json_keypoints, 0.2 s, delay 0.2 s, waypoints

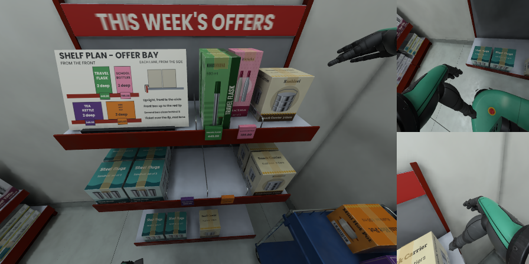R 604 -465 1355, 64 45 -62, 68 -72 18, 96, tips 15 -12 123, 21 106 124, 4 107 126, -12 106 122, -27 103 103. L 165 257 626, -4 -31 -95, -66 -71 26, 96, tips 15 12 123, 21 -106 124, 4 -106 125, -12 -107 122, -28 -104 102. Base. Head 0 36. Camera 101 0 1427, 79 0 -61, 0 -100 0
{"right": {"points": [526.8, -518.8, 1430.1, 564.6, -423.4, 1344.9, 642.9, -506.4, 1365.8], "thumb": [15.4, -12.0, 123.1], "index": [21.1, 106.1, 124.0], "middle": [3.7, 106.6, 125.6], "ring": [-12.3, 106.5, 121.8], "little": [-27.4, 102.6, 103.2]}, "left": {"points": [169.0, 293.8, 739.8, 126.7, 215.5, 640.6, 202.6, 298.0, 610.9], "thumb": [15.1, 12.0, 123.1], "index": [21.1, -105.7, 124.2], "middle": [4.0, -106.2, 125.3], "ring": [-12.5, -106.9, 121.5], "little": [-28.1, -104.4, 102.2]}, "base": [0.0, 0.0, 0.000], "head": [0.001, 0.627]}

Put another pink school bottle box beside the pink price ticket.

{"right": {"points": [505.2, -540.6, 1352.8, 571.0, -462.3, 1267.2, 619.0, -565.8, 1288.1], "thumb": [15.3, -12.1, 123.4], "index": [21.1, 106.0, 124.1], "middle": [3.8, 106.7, 125.6], "ring": [-12.2, 106.7, 121.8], "little": [-27.8, 103.7, 102.8]}, "left": {"points": [169.6, 293.6, 739.7, 127.2, 215.4, 640.5, 203.2, 297.8, 610.8]}, "base": [0.4, 0.1, 0.001], "head": [0.006, 0.629]}
